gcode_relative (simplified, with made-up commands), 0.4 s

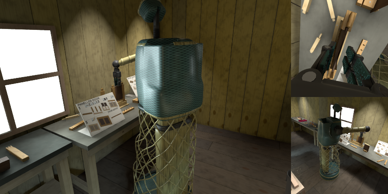R 845 -43 281, 1 0 -100, -93 -38 -1, 31. Base. Camera -1017 829 738, 79 -53 -29, -57 -82 -4

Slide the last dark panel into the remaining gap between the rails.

G91 G1 X-22.0 Y-60.2 Z45.3 A0.0 B0.0 C0.0 S48.5
